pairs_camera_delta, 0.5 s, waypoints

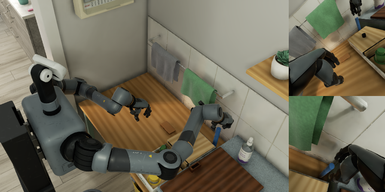R 379 154 1491, -6 65 76, 90 -29 32, 47, tips 17 15 124, 26 79 125, 6 79 124, -13 40 66. L -12 109 1548, 0 74 68, -81 40 -43, 37, tips 17 -20 124, 26 -74 124, 6 -74 125, -13 -40 67. Base. Camera 1354, 0 -72 -70

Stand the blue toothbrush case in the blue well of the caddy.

R: position x=+5 y=+34 z=+49 grip=-1 thumb thumb_x=+0 thumb_y=+0 thumb_z=+0 index index_x=+0 index_y=+0 index_z=+0 ring ring_x=+0 ring_y=+0 ring_z=-1 | L: position x=+0 y=+0 z=+0 grip=-1 thumb thumb_x=+0 thumb_y=+0 thumb_z=+0 index index_x=+0 index_y=+0 index_z=+0 middle middle_x=+0 middle_y=-1 middle_z=+0 ring ring_x=+0 ring_y=+0 ring_z=+0 | base forward=+0 left=+0 turn_left=+0.0
